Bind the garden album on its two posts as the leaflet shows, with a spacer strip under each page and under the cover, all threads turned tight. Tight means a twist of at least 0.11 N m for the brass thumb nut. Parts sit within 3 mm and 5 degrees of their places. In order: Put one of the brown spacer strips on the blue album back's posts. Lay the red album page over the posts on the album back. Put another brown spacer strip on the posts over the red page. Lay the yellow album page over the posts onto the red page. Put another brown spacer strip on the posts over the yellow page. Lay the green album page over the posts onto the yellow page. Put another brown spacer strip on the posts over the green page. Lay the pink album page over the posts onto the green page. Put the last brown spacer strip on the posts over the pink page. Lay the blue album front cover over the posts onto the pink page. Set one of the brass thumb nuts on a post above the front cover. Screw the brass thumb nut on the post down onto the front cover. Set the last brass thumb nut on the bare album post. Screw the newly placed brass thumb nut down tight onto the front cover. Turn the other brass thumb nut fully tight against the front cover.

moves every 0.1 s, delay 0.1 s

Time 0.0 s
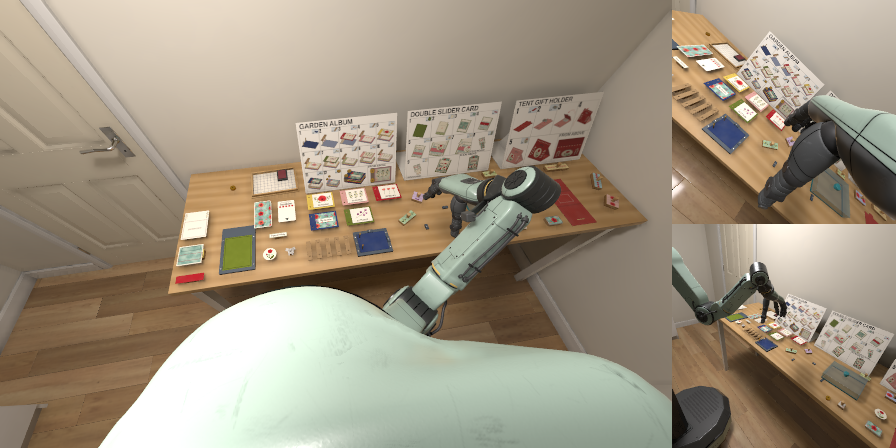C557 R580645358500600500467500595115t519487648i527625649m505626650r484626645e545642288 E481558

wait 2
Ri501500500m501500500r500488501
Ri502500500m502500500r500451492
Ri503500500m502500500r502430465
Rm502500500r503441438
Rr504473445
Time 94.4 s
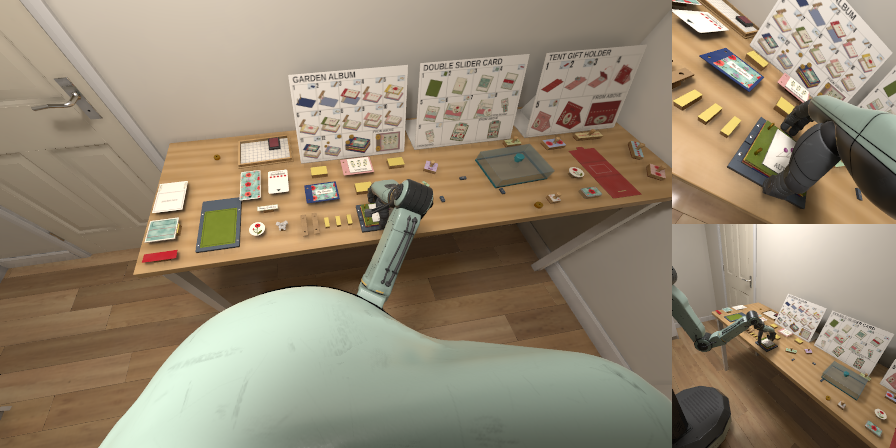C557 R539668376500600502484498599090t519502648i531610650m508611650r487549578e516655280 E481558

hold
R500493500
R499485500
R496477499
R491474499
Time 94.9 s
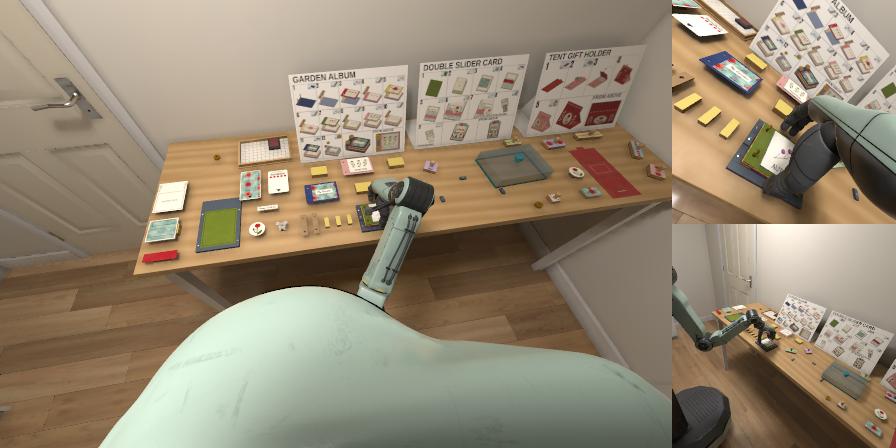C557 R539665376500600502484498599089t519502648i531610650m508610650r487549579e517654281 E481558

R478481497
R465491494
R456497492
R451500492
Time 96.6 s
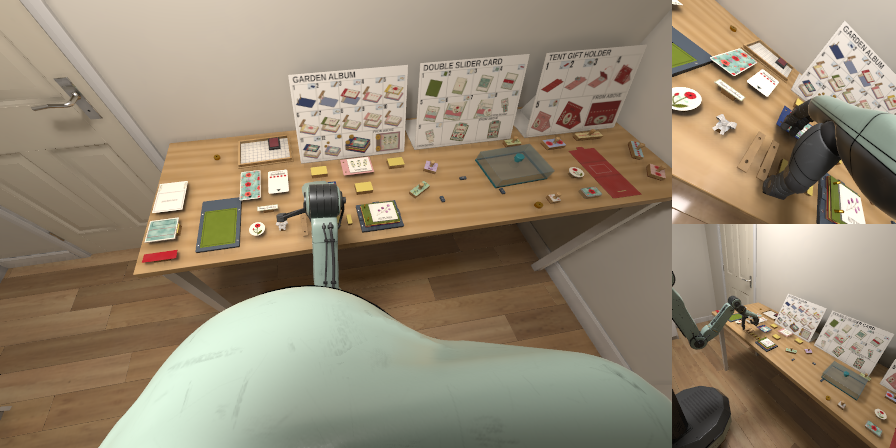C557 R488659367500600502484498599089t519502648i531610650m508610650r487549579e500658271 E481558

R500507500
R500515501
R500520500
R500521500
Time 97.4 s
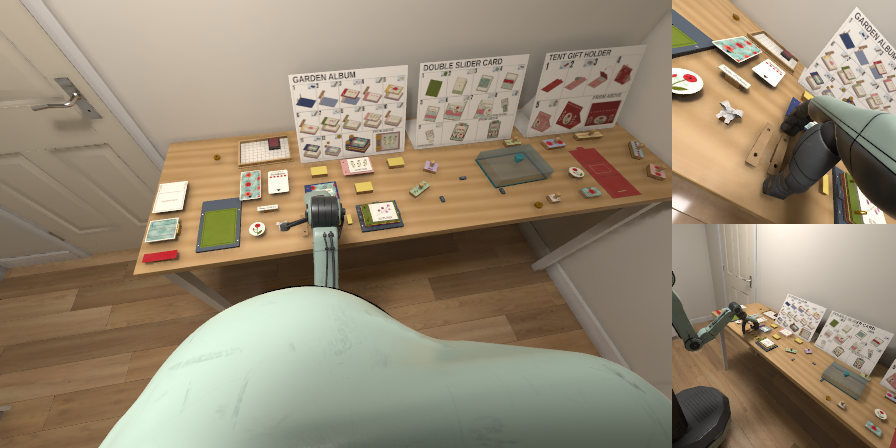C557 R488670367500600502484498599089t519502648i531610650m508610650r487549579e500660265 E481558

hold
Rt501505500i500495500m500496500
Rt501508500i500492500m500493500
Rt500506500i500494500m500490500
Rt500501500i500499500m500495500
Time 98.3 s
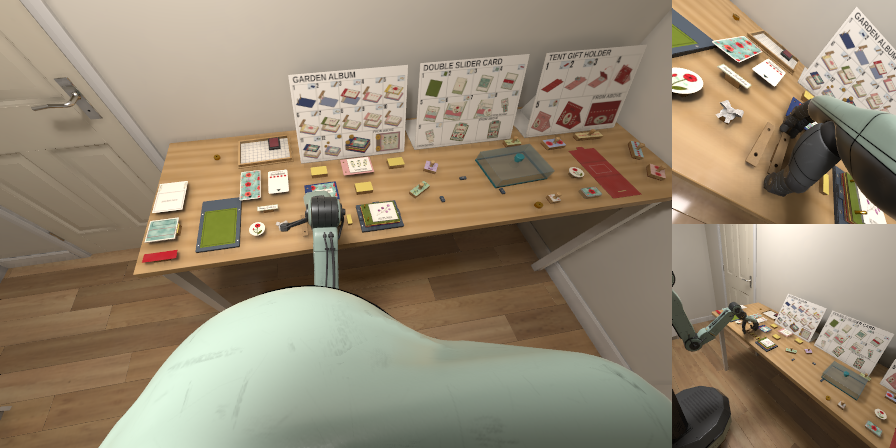C557 R488670367500600502484498599078t519507649i531604650m508605649r487549579e500660265 E481558

Rr500500496
Rr500500497
Rt501508500r500500497
Rr500501497
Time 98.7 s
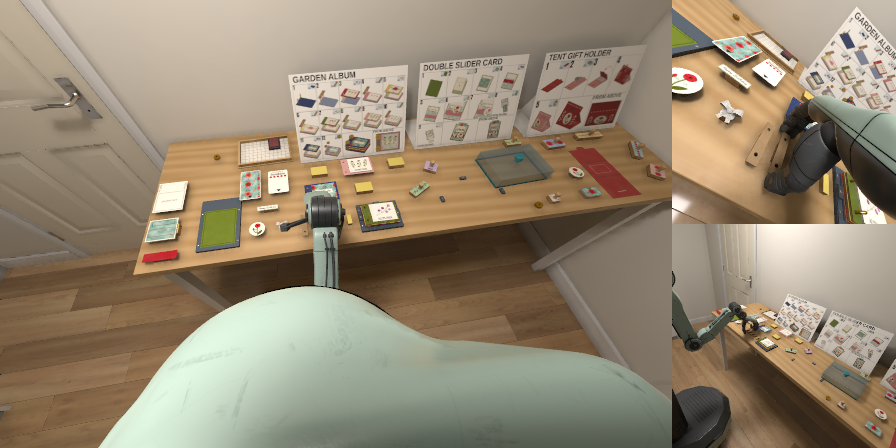C557 R488670367500600502484498599077t519508649i531604650m508604650r487549574e500660265 E481558

hold
Rr500501497
hold
R500497500r500501497
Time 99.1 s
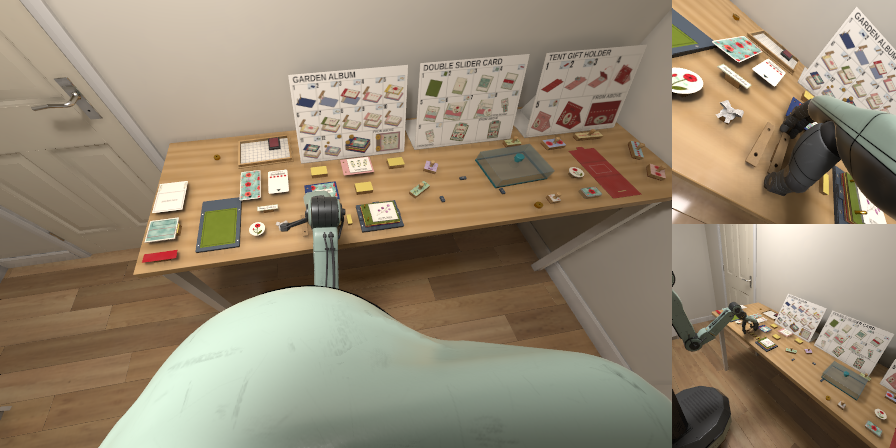C557 R488670367500600502484498599077t519508649i531604650m508604650r487550570e500660265 E481558

R500492500
R501484500
R503475501
R511472502
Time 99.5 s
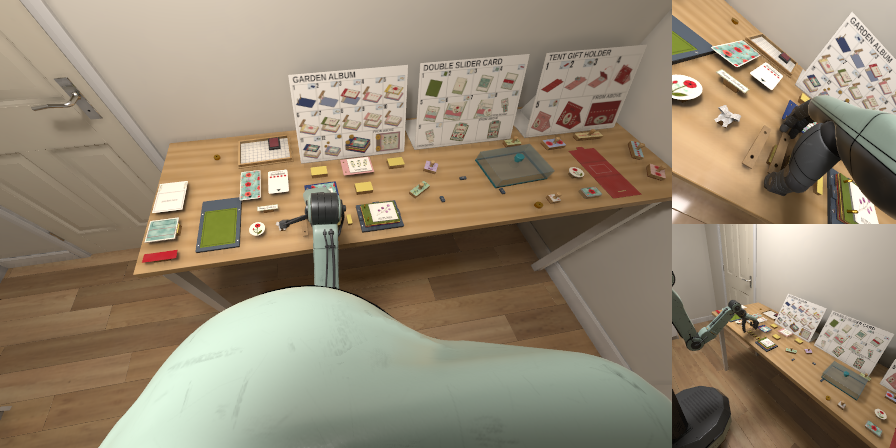C557 R489665367500600502484498599077t519508649i531604650m508604650r487551568e500659267 E481558

R523475504
R534484506
R543493507
R547499507
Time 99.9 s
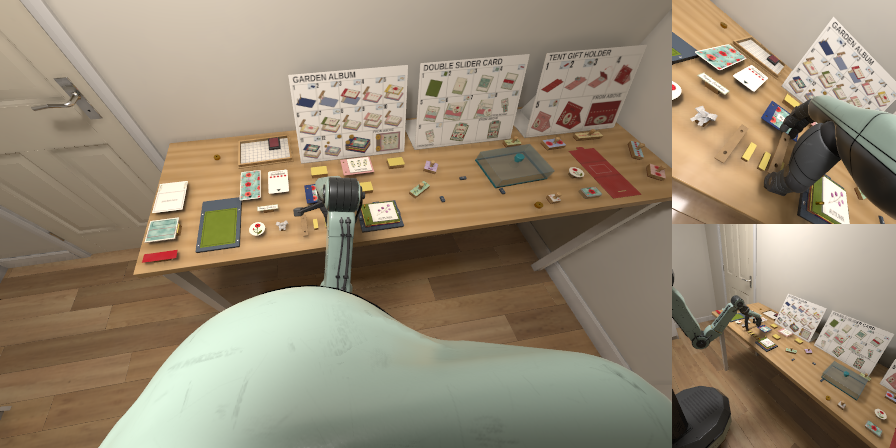C557 R500656369499600502484498599077t519508649i531604650m508604650r487551568e503657275 E481558

R547500508500501499500
R545500507
R541500506
R533503505
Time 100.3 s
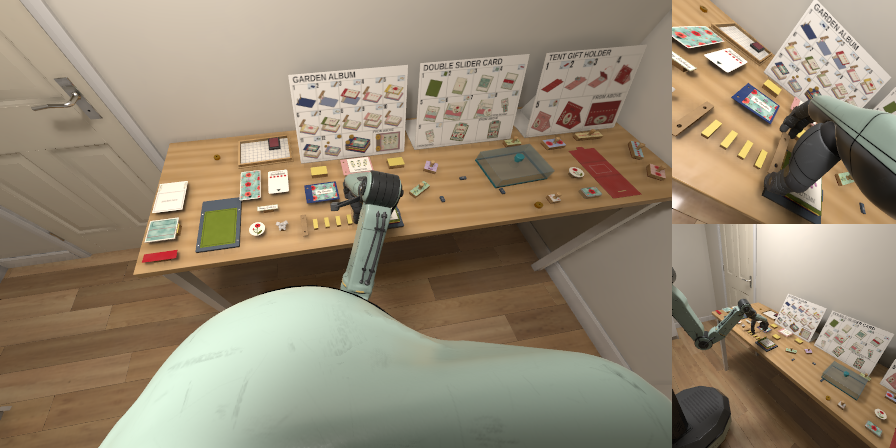C557 R521656372500600502484498599077t519508649i531604650m508604650r487551568e510656280 E481558

R523507504
R512510502
R505509501
R501507500
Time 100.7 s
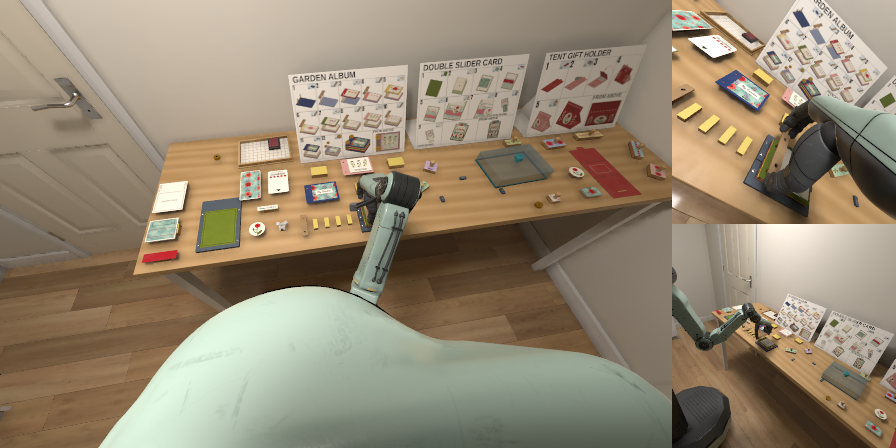C557 R530659374500600502484498599077t519508649i531604650m508604650r487551568e514655281 E481558

hold
hold
hold
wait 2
R499501500
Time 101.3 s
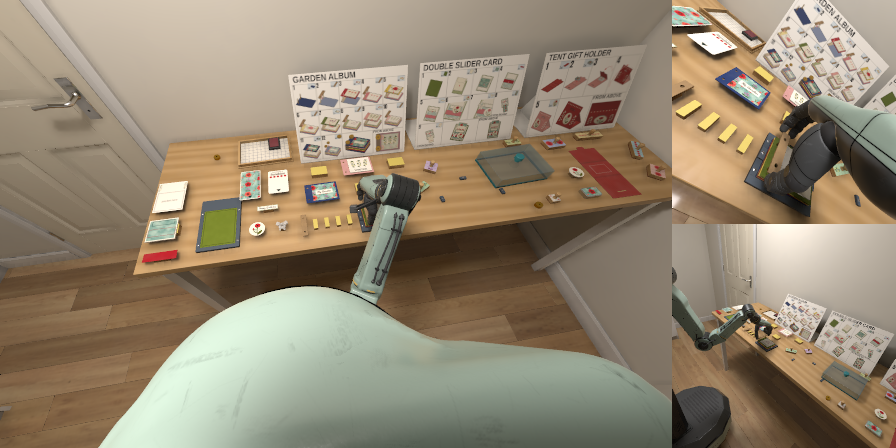C557 R530660374500600502484498599077t519508649i531604650m508604650r487551568e513655280 E481558

R499502501500499500500
R500502501
R500502500
R500502500
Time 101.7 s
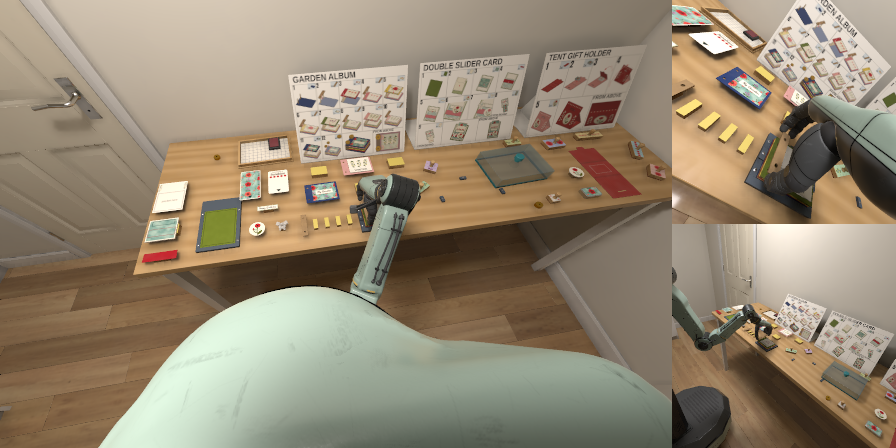C557 R530661374500600502484498599077t519508649i531604650m508604650r487551568e513655280 E481558

R499501501
R499501500
R499501499
R500501499
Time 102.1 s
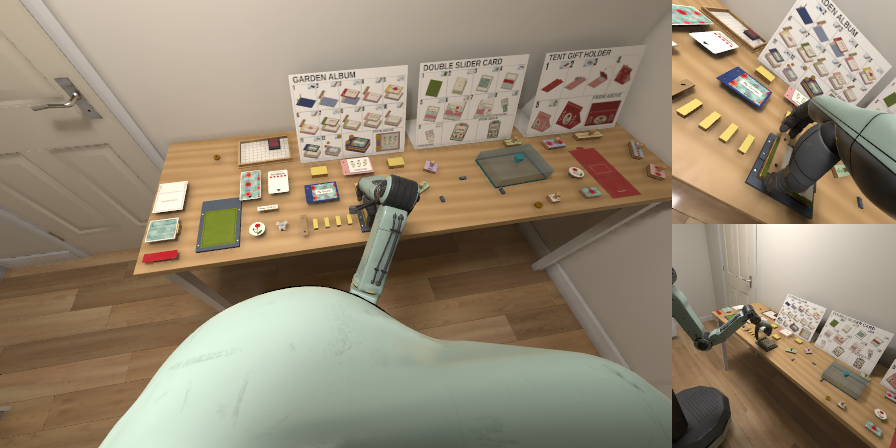C557 R529662374500600502484498599077t520508649i531604650m508604650r487551568e513655279 E481558

R501501499
R502501500
hold
R500500501
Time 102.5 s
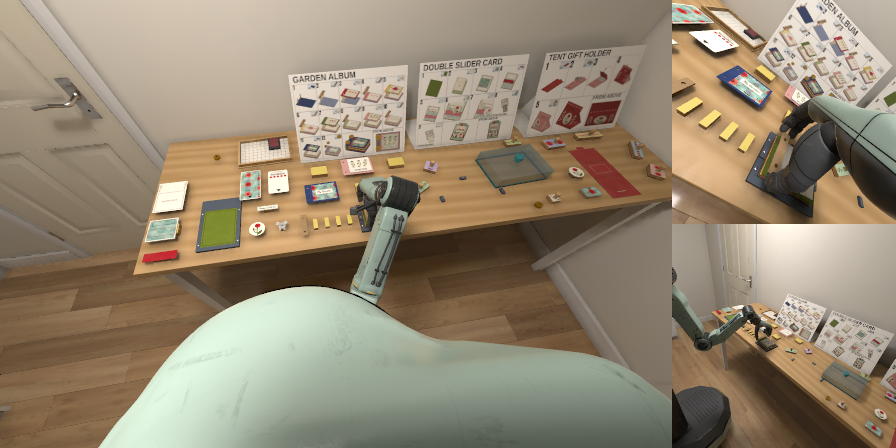C557 R530662374500600502484498599077t520508649i531604650m508604650r487551568e513656279 E481558

R499500501
hold
R500501500
hold
hold
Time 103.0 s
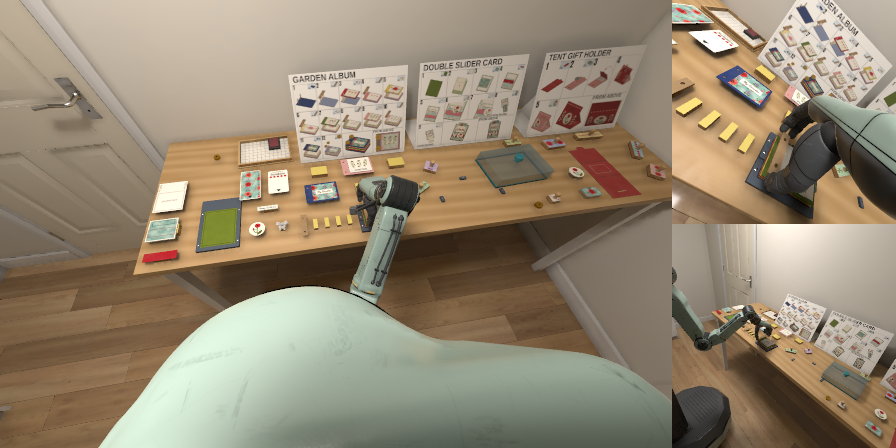C557 R530663374500600502484498599077t520508649i531604650m508604650r487551568e513655279 E481558

hold
R500501499
R499503499
hold
R498501500
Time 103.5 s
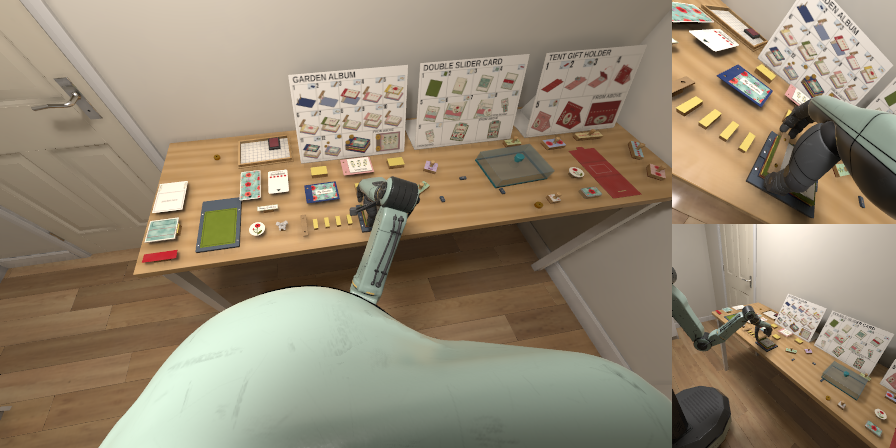C557 R530663374500600502484498599077t520508649i531604650m508604650r487551568e513656278 E481558

R500501499
hold
R502501500
R502501501
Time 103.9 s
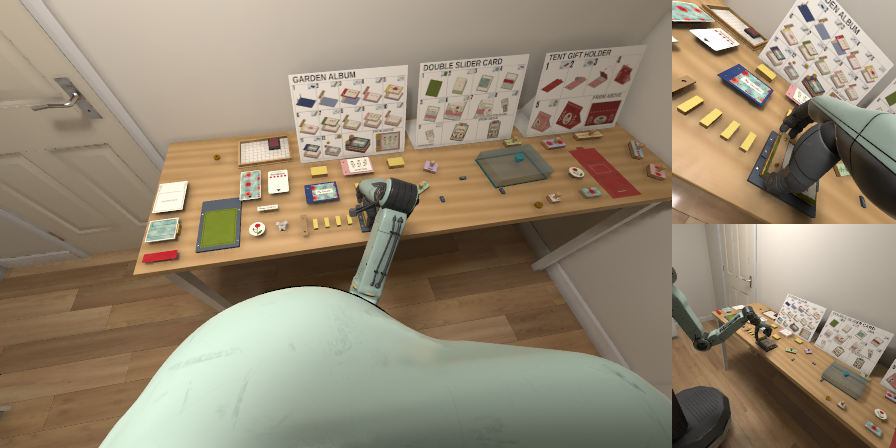C557 R530664374500600502484498599077t520508649i531604650m508604650r487551568e513656278 E481558

R500500502
R498500502
R498501500
R498501499
